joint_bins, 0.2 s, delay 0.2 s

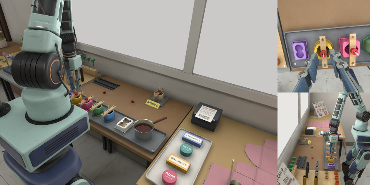R joints -26 33 19 121 -22 29 51, 334 272 109, 1 -1 -100, 18 -98 1, 30. Torso joints 421. Base. Camera -229 -519 634, 72 47 -52, 56 -83 3

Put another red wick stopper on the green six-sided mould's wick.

138 137 126 113 127 133 114 70 128 128 128 128
